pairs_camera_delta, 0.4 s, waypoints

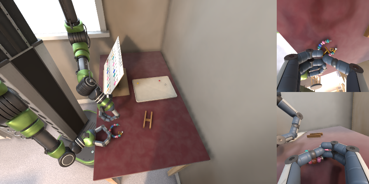R -150 233 704, 98 -12 15, 19 81 -56, 0, tips 0 -5 129, 12 4 131, -12 5 131. L -154 159 722, 12 81 57, 96 6 -28, 0, tips 0 8 129, 12 -8 131, -12 -5 130. Base. Camera 732, 2 -64 -77

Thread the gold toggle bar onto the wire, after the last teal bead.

R: position x=+6 y=-6 z=-3 rotation rx=-5.6 ry=-5.2 rz=-1.9 grip=+5 thumb thumb_x=+0 thumb_y=-9 thumb_z=+0 index index_x=+0 index_y=+8 index_z=+0 middle middle_x=+0 middle_y=+8 middle_z=+0 | L: position x=+0 y=+0 z=+0 thumb thumb_x=+0 thumb_y=-2 thumb_z=-1 index index_x=+0 index_y=+2 index_z=-1 middle middle_x=+0 middle_y=-1 middle_z=-1 | base forward=+0 left=+0 turn_left=-0.1
